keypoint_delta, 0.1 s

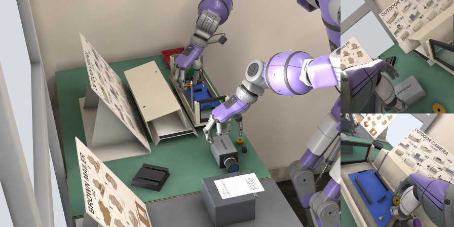R 8 921 1659, 0 100 1, -82 1 -58, 31, tips 15 24 124, 24 69 126, 7 69 126, -10 40 62. L 105 917 1324, 0 100 0, 97 0 23, 70, tips 15 -4 125, 24 -89 126, 7 -90 125, -10 -41 66. Base. Camera 959, -3 53 85, 100 6 0

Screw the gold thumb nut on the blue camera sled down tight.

R500499501483500509515500490t500501500i500500500m500500500r500500503 L500500500t500500500i500500500r500500500 B500500500
